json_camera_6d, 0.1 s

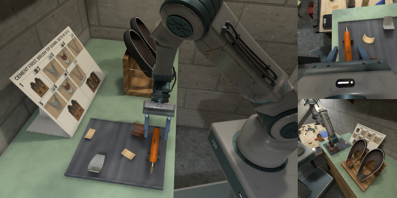R 26 130 741, -11 99 0, -99 -11 6, 61. Camera 665, 4 -75 -66
{"arm": {"position": [0.026, 0.130, 0.741], "rotation": [-0.060, -0.003, -0.998, -0.992, -0.108, 0.060], "gripper": 0.061}}

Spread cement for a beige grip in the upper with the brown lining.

{"arm": {"position": [0.025, 0.150, 0.760], "rotation": [-0.067, -0.010, -0.998, -0.992, -0.111, 0.068], "gripper": 0.056}}
